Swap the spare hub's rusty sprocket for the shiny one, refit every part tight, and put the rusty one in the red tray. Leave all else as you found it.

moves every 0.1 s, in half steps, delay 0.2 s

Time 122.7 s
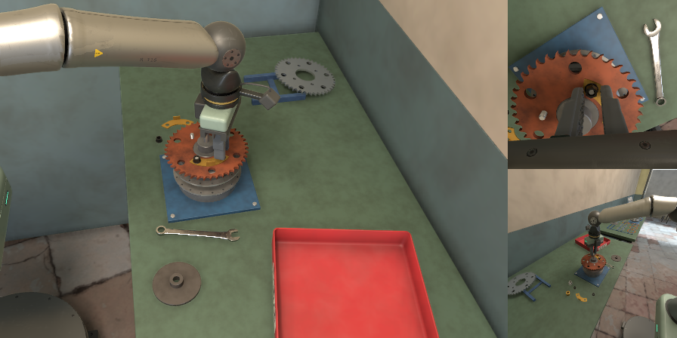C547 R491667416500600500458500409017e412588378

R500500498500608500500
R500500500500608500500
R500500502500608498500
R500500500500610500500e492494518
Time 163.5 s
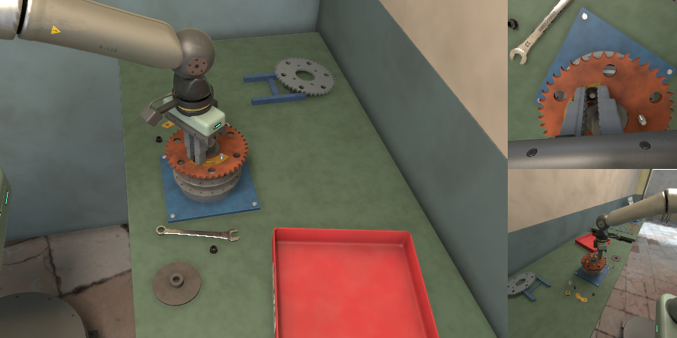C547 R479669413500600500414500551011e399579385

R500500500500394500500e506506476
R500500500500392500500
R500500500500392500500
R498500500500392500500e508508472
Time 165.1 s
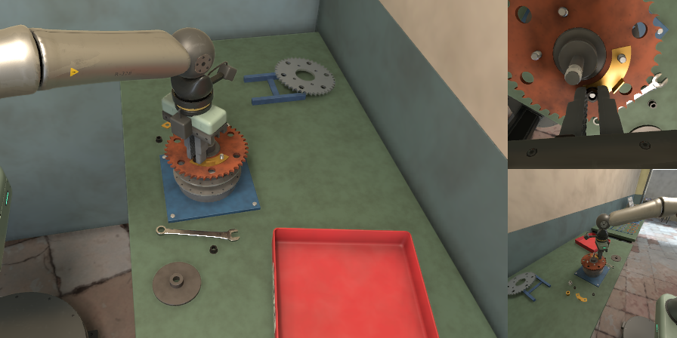C547 R480669413500600500592500460011e409591360

R500500500498392500500e524534466
R500500500500392500500
R500500500500394500500
R500500500500394500500e520538472
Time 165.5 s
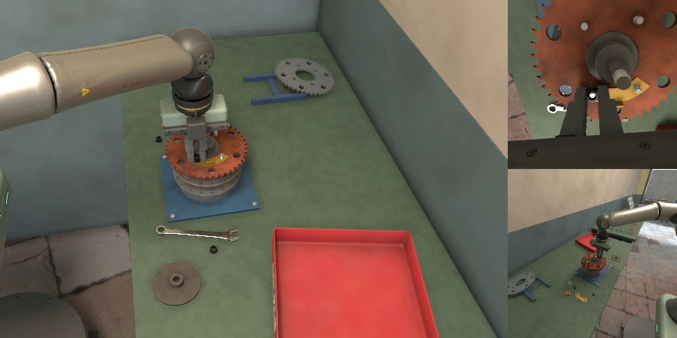C547 R479669413500600500592500540011e413598353

R500500500500406500500
R500500500500432500500
R500500500500462500500
R500500500500484500500
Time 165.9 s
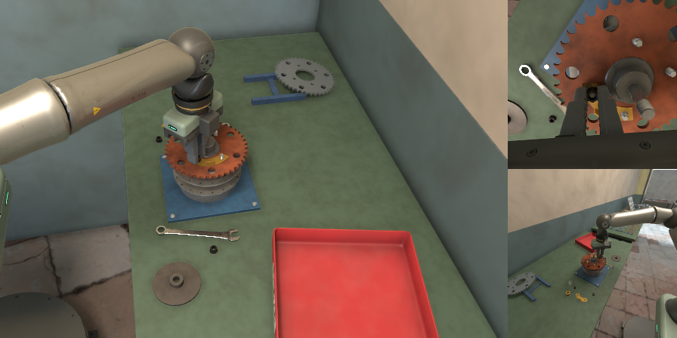C547 R479669413500600500547500589011e417605348

hold
hold
R500500500500502500510
R500500500500502500506
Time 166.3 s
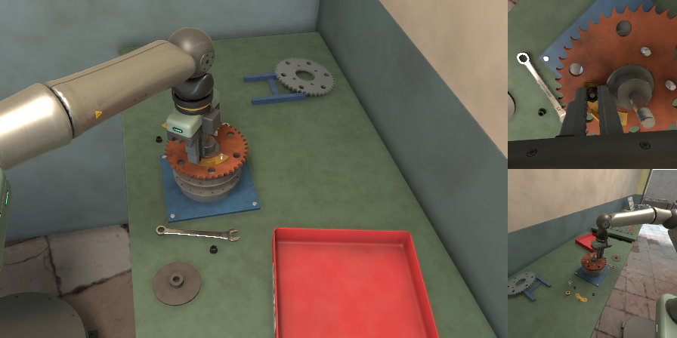C547 R479669413500600500540500592011e417605348

R500498500500502500500
R500492500500516500500
R500486500500536500500e492486508
R500488500500566500500e488478514
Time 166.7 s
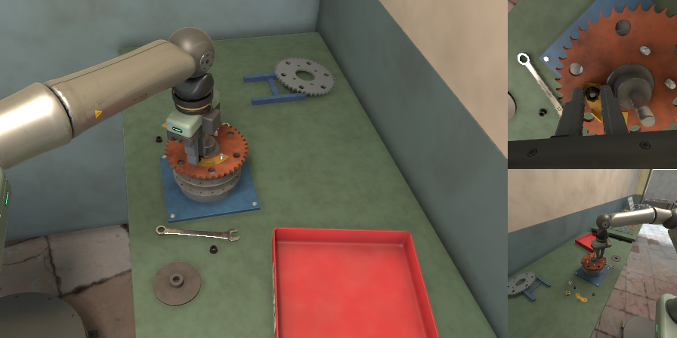C547 R479668413500600500545500589017e417604348

R500496500500594500500e482468522
R500500500500606500500
R500500500500608500500
R500498500500608500500e478466530
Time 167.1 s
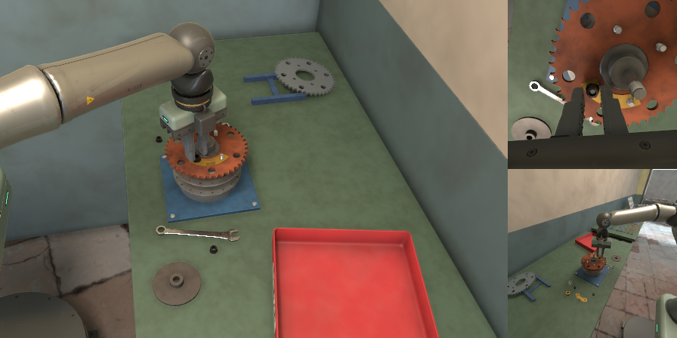C547 R479667413500600500589500545017e413598353

R500498500500608500500
R500500500500608500500
R500500500500608500500e482472534
R500500500500608500500
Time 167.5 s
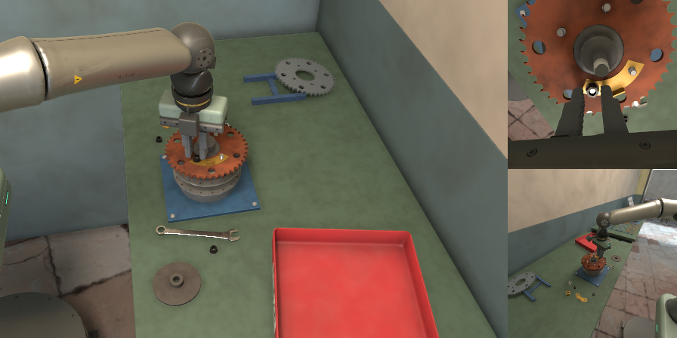C547 R479667413500600500594500465017e408590360

R500500500500608500500
R500500502500608500500e484480532
R500500500500608500500
R500500498500608500500
